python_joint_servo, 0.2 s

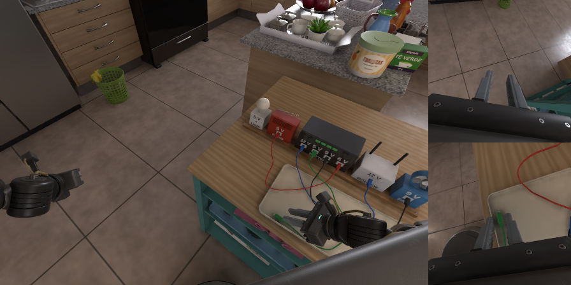R joints -2 77 -71 132 23 -26 -139, 299 -315 64, 59 39 -70, 54 -84 0, 22. L joints 33 46 -40 115 -60 -64 -66, 571 318 143, 70 6 -71, 9 -100 0, 27. Torso joints 820. Camera 124 -21 712, 62 -17 -77, -27 -96 0
right.servo_j([-0.038, 1.344, -1.248, 2.308, 0.403, -0.462, -2.425])
right.gripper.move(0.022)
left.servo_j([0.582, 0.800, -0.696, 2.004, -1.055, -1.119, -1.150])
left.gripper.move(0.027)
torso.move(0.820)

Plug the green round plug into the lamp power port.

right.servo_j([-0.046, 1.326, -1.249, 2.291, 0.415, -0.463, -2.432])
